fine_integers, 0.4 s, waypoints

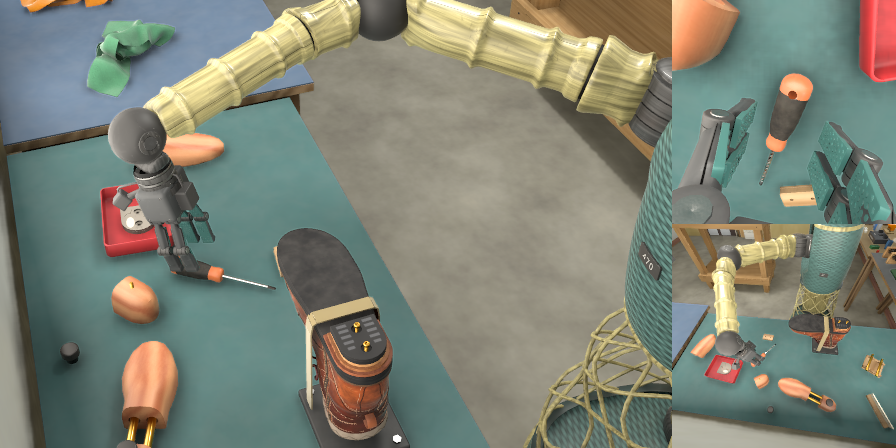R 881 -265 63, -23 12 -97, -45 -89 0, 60. Camera 854 807 1078, -15 -72 -68, -98 21 0
88069,-26547,6286,-29674,7123,3877,5988

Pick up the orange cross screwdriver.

86975,-25988,2833,-29663,7156,3857,5990
